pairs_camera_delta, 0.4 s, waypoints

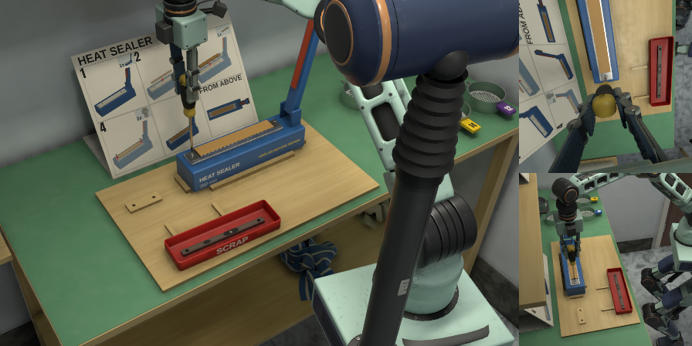R -154 -179 1368, -1 75 67, 64 52 -57, 31. Camera 1806, 2 -75 -66

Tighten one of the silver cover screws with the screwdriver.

position x=+2 y=+2 z=-2 rotation rx=+0.3 ry=-40.4 rz=-35.6 grip=-31
